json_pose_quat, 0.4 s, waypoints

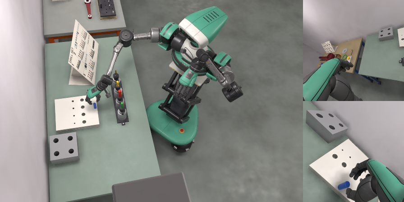R 649 -356 118, -1 -1 -100, 85 -53 0, 29, tips 15 25 124, 24 69 126, 7 69 125, -10 40 66, -21 39 60. L 437 153 539, 0 0 -100, -100 0 0, 96, tips 15 12 123, 21 -106 124, 4 -106 125, -13 -107 122, -28 -104 102. Base. Camera 1301 485 1834, -45 -27 -85, -61 79 8
{"right": {"position": [0.649, -0.356, 0.118], "rotation": [0.002, 0.876, 0.483, -0.004], "gripper": 0.029, "thumb": [0.015, 0.025, 0.124], "index": [0.024, 0.069, 0.126], "middle": [0.007, 0.069, 0.125], "ring": [-0.010, 0.040, 0.066], "little": [-0.021, 0.039, 0.060]}, "left": {"position": [0.437, 0.153, 0.539], "rotation": [0.000, 0.707, -0.707, 0.001], "gripper": 0.096, "thumb": [0.015, 0.012, 0.123], "index": [0.021, -0.106, 0.124], "middle": [0.004, -0.106, 0.125], "ring": [-0.013, -0.107, 0.122], "little": [-0.028, -0.104, 0.102]}, "base": [0.000, 0.000, 0.000]}

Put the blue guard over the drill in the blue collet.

{"right": {"position": [0.649, -0.355, 0.087], "index": [0.024, 0.069, 0.125], "ring": [-0.010, 0.040, 0.065], "little": [-0.021, 0.039, 0.059]}, "left": {"position": [0.437, 0.154, 0.539]}}
